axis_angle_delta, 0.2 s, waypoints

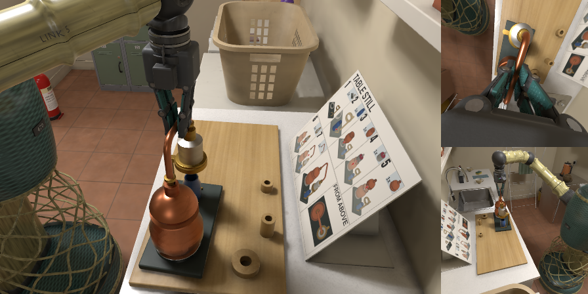R 682 -260 305, 0 0 -100, 99 -10 0, 11. Camera 798 -752 647, -6 78 -63, 100 8 1

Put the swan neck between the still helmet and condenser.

position: 0.0 0.0 -0.7; rotation: -0.59 0.69 0.41 0.2; gripper: 0.0
